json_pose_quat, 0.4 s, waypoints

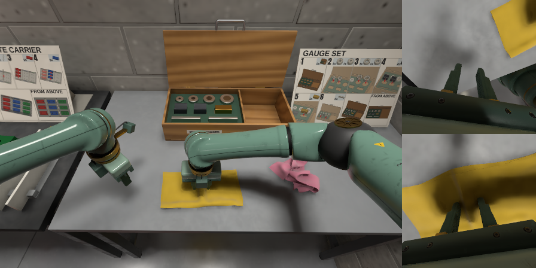R 400 -1 14, 0 0 -100, 3 -100 0, 35. L 385 225 100, 0 0 -100, -65 -76 0, 30. Base. Head 0 50. Camera 125 0 602, 64 0 -77, 0 -100 0
{"right": {"position": [0.400, -0.001, 0.014], "rotation": [0.000, -1.000, -0.015, -0.002], "gripper": 0.035}, "left": {"position": [0.385, 0.225, 0.100], "rotation": [0.001, 0.938, -0.347, -0.002], "gripper": 0.030}, "base": [0.000, 0.000, 0.000], "head": [-0.002, 0.872]}

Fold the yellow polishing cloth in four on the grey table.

{"right": {"position": [0.399, -0.002, 0.012], "rotation": [0.000, -1.000, -0.015, 0.000], "gripper": 0.030}}
